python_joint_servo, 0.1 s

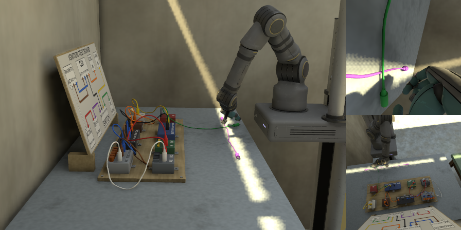R joints -53 41 -35 135 -33 51 89, 254 -87 32, -66 -39 -64, 51 -86 0, 12, tips 14 22 91, 14 57 92, 5 37 62. Torso joints 520. Base. Camera 505 1514 470, 1 -97 -26, -100 -1 1
arm.servo_j([-0.921, 0.711, -0.616, 2.363, -0.574, 0.896, 1.557])
arm.gripper.move(0.012)
arm.move_thumb(0.014, 0.022, 0.091)
arm.move_index(0.014, 0.057, 0.092)
arm.move_middle(0.005, 0.037, 0.062)
torso.move(0.520)
base.move(0.000, 0.000, 0.000)

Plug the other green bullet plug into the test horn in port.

arm.servo_j([-0.918, 0.769, -0.585, 2.358, -0.560, 0.861, 1.583])
arm.move_thumb(0.014, 0.022, 0.090)
arm.move_index(0.015, 0.057, 0.092)
arm.move_middle(0.006, 0.037, 0.062)
